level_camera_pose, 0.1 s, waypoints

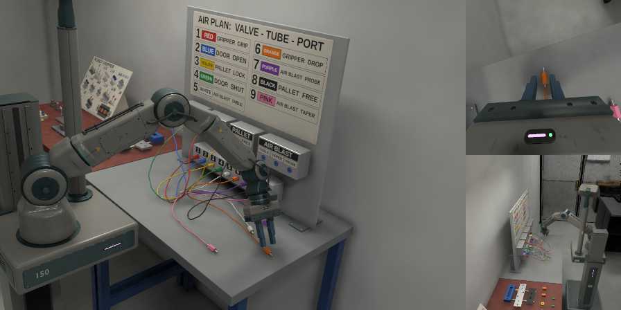R 174 797 1175, 25 87 -43, -86 0 -50, 26. Base. Camera 1686, 3 40 92, 100 -8 0
R544699544525587457414500450026 B500500500

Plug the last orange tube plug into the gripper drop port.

R543704544525586456413500450026 B499500500
